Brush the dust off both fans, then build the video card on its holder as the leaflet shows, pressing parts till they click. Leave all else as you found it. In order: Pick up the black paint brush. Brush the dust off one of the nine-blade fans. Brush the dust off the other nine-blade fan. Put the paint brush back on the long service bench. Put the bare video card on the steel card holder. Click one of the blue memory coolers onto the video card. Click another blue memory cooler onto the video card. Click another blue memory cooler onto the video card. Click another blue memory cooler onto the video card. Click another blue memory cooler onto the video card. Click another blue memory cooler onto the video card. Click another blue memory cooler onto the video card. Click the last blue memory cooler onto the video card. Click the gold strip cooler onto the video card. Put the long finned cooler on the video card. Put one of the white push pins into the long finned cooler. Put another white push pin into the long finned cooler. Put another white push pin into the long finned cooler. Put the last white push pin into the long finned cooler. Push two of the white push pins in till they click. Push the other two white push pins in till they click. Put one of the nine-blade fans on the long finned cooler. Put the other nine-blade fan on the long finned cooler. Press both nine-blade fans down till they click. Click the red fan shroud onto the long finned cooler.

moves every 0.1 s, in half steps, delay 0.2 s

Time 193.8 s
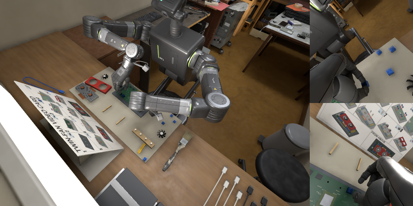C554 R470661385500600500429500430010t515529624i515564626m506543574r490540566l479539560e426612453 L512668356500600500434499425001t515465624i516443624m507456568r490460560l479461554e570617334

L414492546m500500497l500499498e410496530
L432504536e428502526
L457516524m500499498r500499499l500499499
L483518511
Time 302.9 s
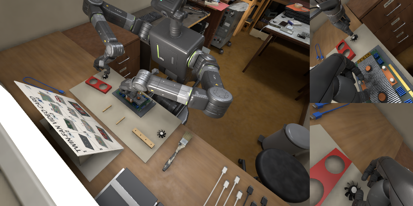C554 R434670427501600500408501539011t518529606i518566608m506544574r490540566l478539560e423597482 L481663380501600500574500432012t515472624i515434625m506456574r490460566l478461560e570611335

L499514499
L503518500
L503526500
L504530499
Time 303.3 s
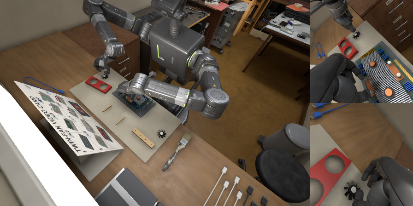C554 R434670427501600500408501539011t518529606i518566608m506544574r490540566l478539560e423597482 L478665378500600500574500432011t515472624i515435625m506456574r490460566l478461560e568614335

L506536497i499497501
L507542496501500499500
L506544495503500500500i499496502
L506544495t501500501i499496502
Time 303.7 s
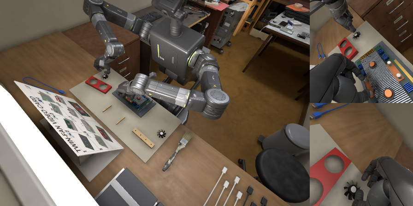C554 R434670427501600500408501539011t518529606i518566608m506544574r490540566l478539560e423597482 L478665378498600501574502432010t515472624i516437624m506456574r490460566l478461560e568615335

L506538497497500494500i499495502
L504538499492500488500e484492504
L504538499490500487500t501500501
L506540497i499494502
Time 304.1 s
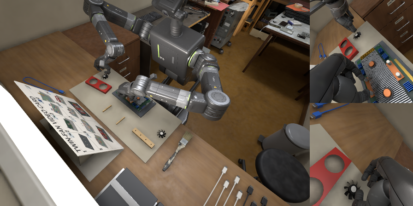C554 R434670427500600500408501539011t518529606i518566608m506544574r490540566l478539560e423597482 L478666378497600501574503432011t515472624i515436625m506456574r490460566l478461560e569616334

Li498493503
L510538496502500496500i498492503
R500498497 Li498491503
L509540495499500496500i498490502
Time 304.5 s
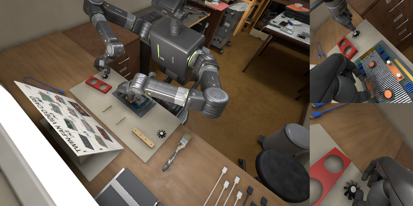C554 R434670427501600500408501539011t518529606i518566608m506544574r490540566l478539560e423597482 L478666378499600499574500433011t515473625i516438624m506456574r490460566l478461560e567614335

Lt501498500i498489502
hold
Li498489502
R499502499 L506536497t501499499i498489502
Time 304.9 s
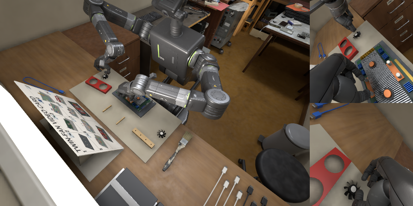C554 R434670427500600500408501539011t518529606i518566608m506544574r490540566l478539560e423597482 L478666378498600501574502433011t515472625i515437625m506456574r490460566l478461560e568615335

R497518497 L506520497499500493500i498488502
R497534497501502501500 L504502499
R499542499 L503488500499500496500
R500540500 L501474501t500501500i499490501
R503526503 L503452503i500503499e498472507
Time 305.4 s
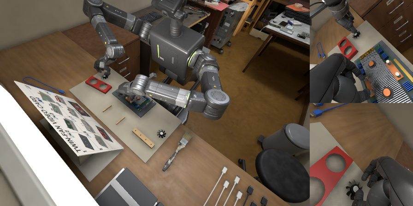C554 R434673427500600500408500539011t518529606i518566608m506544574r490540566l478539560e422599480 L479666378499600501574502433011t515471624i515435626m506456574r490460566l478461560e568615335

R504512504t499502500i500497500 L506432503497498500500i501508498e503464509
Rt500504501i501495500 L509414497500494500500e510458510
R501504501i500495500 L510402490500486500500i501505499
Ri500500499 L519406477500470500500
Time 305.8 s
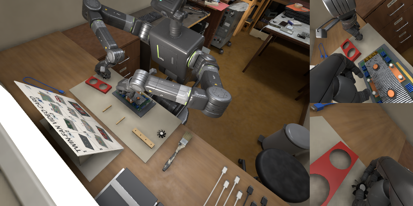C554 R434679426500600500408500540010t518529605i518565608m506544574r490540566l478539560e422601478 L479658378500600500574500433014t515472624i514429626m506456574r490460566l478461560e568610336

R501506501t500502501 L532418467500456500500
Rt500502501i500501499 L545446455500442500500e573458514
R501504501t500502501 L551472446500434500500e584462517
L553488445500430500500e582474517
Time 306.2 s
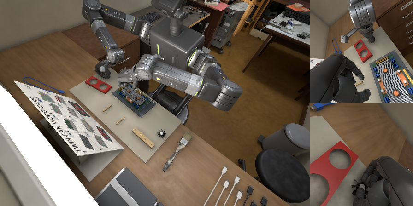C554 R434679426500600500408500540006t517533605i518564608m506544574r490540566l478539560e422601478 L482639374500600500585500448012t515472624i515434625m506456574r490460566l478461560e576601338

Rt500502501 L551492446500428500500e572480518
L551494446500428497500e565482519
R500502503 L551494446500428497500e555482520
R500498503 L551494446499428499500
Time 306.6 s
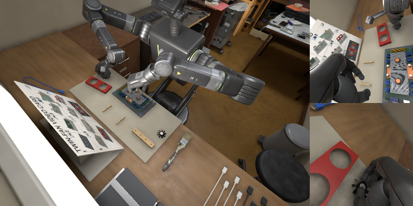C554 R434679426500600500408500540005t517534605i518565608m506544574r490540566l478539560e422601478 L492636364500600500599501487012t515472624i515434625m506456574r490460566l478461560e593595341

R500488503 L553492445499426499500
R503468500t500497500i500499500 L551496446499428499500e528504507
R510448493500496500500t500500499i500497499m500500499r500500499l501500499e513470505 L548500449499432499500e518506502
R532440475500488500500t501503498i501494498m500500497r500500497l501500497e520460484 L539510460499446499500
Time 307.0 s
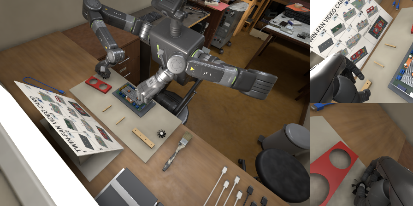C554 R434679426500600500408500540003t517536606i518565608m506544574r490540566l478539560e422601479 L503634351500600501591500542012t515472624i515434625m506456574r490460566l478461560e603593345

R555440456500478500500t500503500i500496500m500500501r500500501l501500500e527458458 L528516474499462499500
R574458444500470500500t500502501i500496501m500500501r500500501l500500501e529468437 L514516489499482499500
R581476435500466500500i500497502m500500502e531476425
R585488433500466500500i501496500e536480416
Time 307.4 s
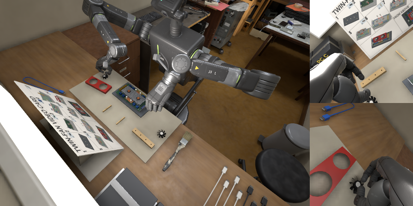C554 R440668422500600500405500533000t518537605i518560606m506543572r490540564l479539558e425594476 L511636343500600500568500573012t515472624i515434625m506456574r490460566l478461560e606594345

R587490432500466500500i501495500e542482416 L499498501500500500500
R585488433499466499500t500502500i501495499e546488421
R587490432500464497500i500495500e546492426
R584496435499466499500t500503500i500496500
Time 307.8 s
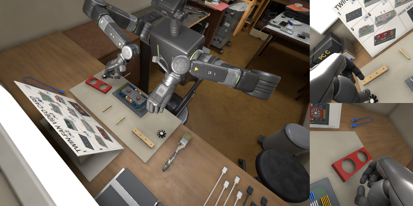C554 R456664408499600501400499510000t517538606i519557608m506543574r490540566l479539559e433589460 L512637342500600500566500575012t515472624i515434625m506456574r490460566l478461560e606594345

R578504440499468499500t500503500
R554514458499478499500t500504500
R529522478500488500500t500501499i500498498 L500498503
R510516493500494500500t501502499i501496498m500500498r500500498l500500498
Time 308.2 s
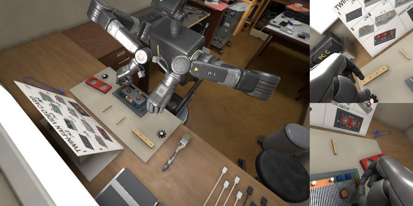C554 R473663394500600501401500486000t517540606i519552608m506543574r490540566l479539559e442588445 L512637342500600500566500575012t515472624i515434625m506456574r490460566l478461560e606594345

Rm500500497r500500497
R500500503m500500497r500500497l501500497
Rt500502499m500500497r500500497l501501498
Rm500500497r500501498l501501498
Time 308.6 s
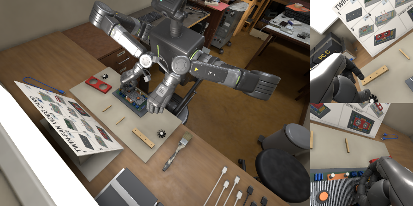C554 R477667391500600501402500480000t518540606i519552608m506543573r490540565l478539559e444590441 L512637342500600500566500575012t515472624i515434625m506456574r490460566l478461560e606594345

Rr500501498
Rl500500499
R498498504i500498498 L498498504
hold
R497498503t500502498
hold
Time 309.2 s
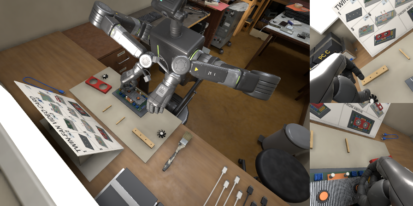C554 R477667391500600501402500480000t518540607i520551608m507543569r490541561l479540555e444590441 L512637342500600500566500575012t515472624i515434625m506456574r490460566l478461560e606594345

Rt500501499
hold
R498492504t500500499i500500499
R494478508499504499500t500495500i499506500m500500502r500500502l500500502
R477470522497510500500t500490502i499513501m500501504r500499503l500499504
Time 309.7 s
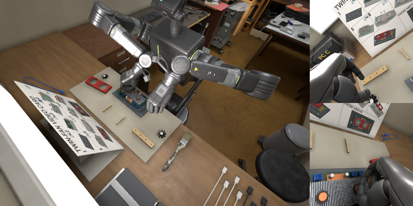C554 R477667391500600501402500480000t517540606i519551607m507543569r490541561l479540555e444590441 L512637342500600500566500575012t515472624i515434625m506456574r490460566l478461560e606594345

R452476542500520500500t500489501i498514501r500498503e473486547
R432488559500528500500m500500502r500500502e463492560
R422498566500532500500m500500502r500500502e457502565
R417506570500532500500e455510569
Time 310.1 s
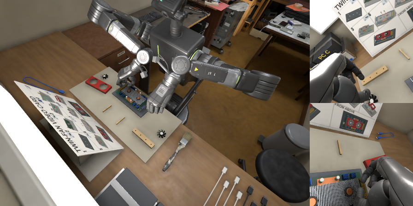C554 R474663394500600500401500485003t517533607i518560608m507544571r490540563l479539558e441588446 L512637342500600500566500575012t515472624i515434625m506456574r490460566l478461560e606594345

R417508570501534501500e457510574 L500498503
R416508571501534501500t500501500i500499500
R417508570501534501500
R419512568500532500500
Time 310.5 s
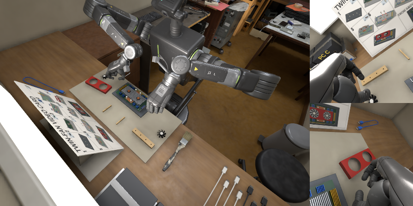C554 R456663408500600500400500510012t517528606i517566608m507544574r490540566l479539559e432589461 L511637342500600500566500575012t515472624i515434625m506456574r490460566l478461560e606594345

R422518566500532500500
R435524556501528501500e477526557
R458528537501518501500e488518531
R481524518
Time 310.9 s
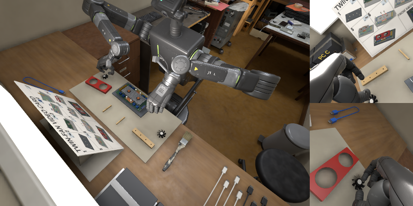C554 R440666422501600500405501532011t517529606i517566608m507544574r490540566l479539559e425594477 L511637342500600500566500575012t515472624i515434625m506456574r490460566l478461560e606594345

R496512507
R500500503499502501500
hold
hold
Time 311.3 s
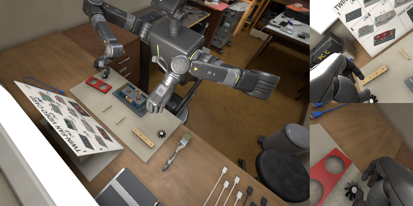C554 R434671427501600501408500540011t517529606i517566608m507544574r490540566l479539559e423597482 L511637342500600500566500575012t515472624i515434625m506456574r490460566l478461560e606594345

hold
hold
hold
R501498499
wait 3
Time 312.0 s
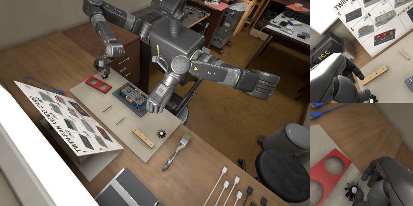C554 R434671427500600500408500540011t517529606i517566608m507544574r490540566l479539559e423597482 L511637342500600500566500575012t515472624i515434625m506456574r490460566l478461560e606594345

hold
Lt499504501i499494501
Lt499516502i499481502
Lt499530501i499470500
Lt500534499i500469498
Lt501526497i501478497
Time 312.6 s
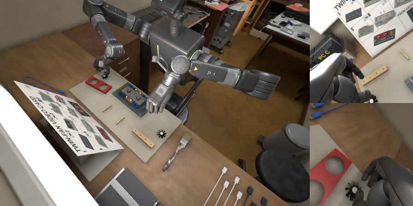C554 R434671426500600500408500540011t517529606i517566608m507544574r490540566l479539559e423597481 L511637342500600500566500575015t515474625i515431626m506456574r490460566l478461560e606594345

hold
Li501496499
hold
hold
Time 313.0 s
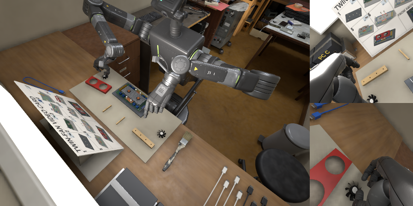C554 R434671426500600500408500540011t517529606i517566608m507544574r490540566l479539559e423597481 L511637342500600500566500575068t515509624i515397624m506456574r490460566l478461560e606594345

R501516504500498500500 L503486500500502500500t500498501i500503501
R503532506 L506480497500508500500t500492501i500508501
R504542507500498500500 L516496488500520500500t500489501i500511501
R504538504500498500500 L526524478500536500500t500487501i500512500
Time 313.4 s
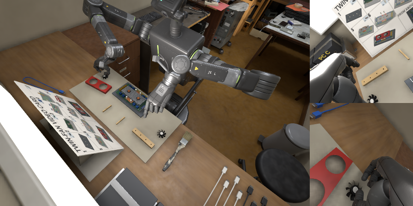C554 R434673427500600500408500540011t517529606i517566608m507544574r490540566l479539559e423597481 L512636342500600500567500574070t515511623i515396624m506456574r490460566l478461560e606594345

R503526503 L538554470500548500500i500513492
R501512499t500502500i500497500 L542574466501554501500t500495499i500514485
R501504501t500499500i500495500 L541586467501552501500t500499498i501512484e558574506
L533592471500546500500t500495494i501510490
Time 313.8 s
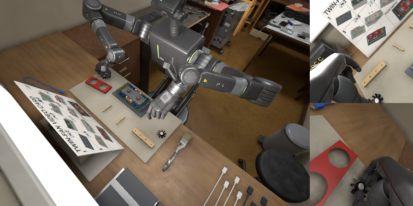C554 R434679427500600500408500539011t517529606i517565608m507544574r490540566l479539559e421601479 L517642337500600500584500555046t515497626i515414621m506456574r490460566l478461560e614603344

Ri501495500 L523592481499534501500t500490486i501510496
R501504501t500501500i500499499 L516590488499522501500t500489483i501510499
Rt501504499i501497498m500500499r500501499l500500499 L510574496500512500500t500491487i500505500
R501502501t501506498i501495497m500500497r500500497l501500497 L504552499t501491494i501505500
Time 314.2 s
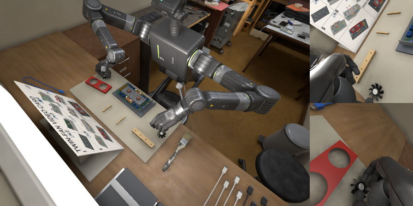C554 R434679427500600500408500539010t517528606i518562608m507544574r490540566l479539559e421601479 L523661332500600501596500529031t516488616i517428608m506456574r490460566l478461560e624616346

Rt501505499i501494498 L501524501t501490498
R500504503m500500497r500500497l501501497 L500506503t501493499i500501499
Rm500500497r500500497l501501498 Lt500499499i500503499m500500499r500500499l501500499
R500502503 Lt500501500i500501500m499500500r500500501l501500500
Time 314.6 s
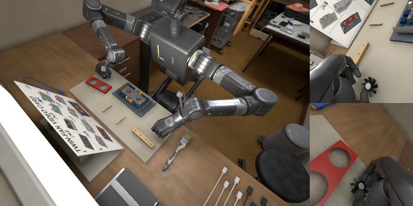C554 R434679427500600500408500539009t517530606i518563608m507544571r491540563l479539556e421601479 L524671331500600501597500525017t517477607i518434608m506456574r490460566l478461560e625620346

R499496501m500500497r500500497l500500498 Lt500498500m499500500
R501486501 Lt501496500m500500501r500500501
R503466500m500500497r500500497l500500498 Lt501495500
R511448495500496500500t500503498i501495498m500500497r499501498l500501498e513468505 Lt500499499i500502499m501500500r500500499
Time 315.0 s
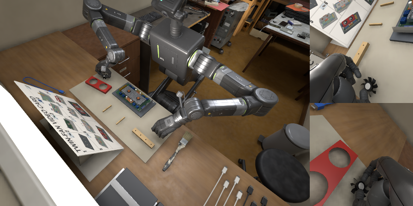C554 R434679427500600500408500539009t518530607i518563608m507544568r491540560l479540554e421601479 L524671331500600501597500525014t517475607i518435608m506457574r490460566l479461559e625621346

R530438477500488500500t500501499i501497499l500501499 Lt500499500i500499500r500500499
R555442456500478500500m499500500r499502500l500501500 Lt500499500i500499500r500499500
R574458441500470500500m500500502r500501501l500500501 Lr500500501
R583474436500468500500t499501499i500497498
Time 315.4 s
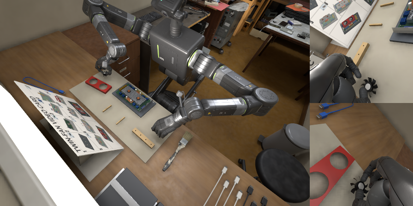C554 R438669424500600500406500534009t518530607i518563608m507544564r490541558l479541552e424596479 L524671331500600501597500525011t517472606i518435607m507457574r490460566l479461559e625620346

R585484433500466500500t499502499i500496498l500500501e539474416
R585488433500466500500r500500501e544476418
R587488435499466499500t500501499i501497499
R585492436499466499500
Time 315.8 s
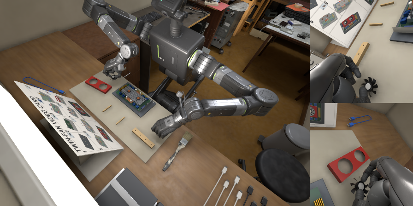C554 R455664410499600501401499511009t517530607i518563608m507544567r490542559l478541553e430590464 L524671331500600501597500525011t517471606i518434608m507457574r490460567l479461560e625620346

R583496436499466499500
R575502440500470500500t500502498i500496498
R556514458499478499500r500500499
R533522477499488499500m500500499r500501499e521508467
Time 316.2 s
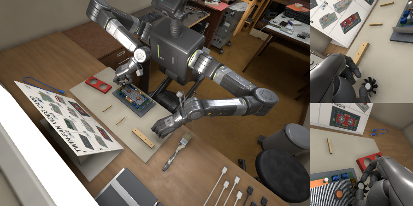C554 R470663398500600501400500491009t518530607i519563608m507544567r490541559l478541554e440588449 L524671331500600501597500525011t517471606i518434608m507457574r490460567l479461560e625620346

R512516492499494499500l500500499
Rt499501499i501497498
R498500504m500500501l501500500
Rr500499501
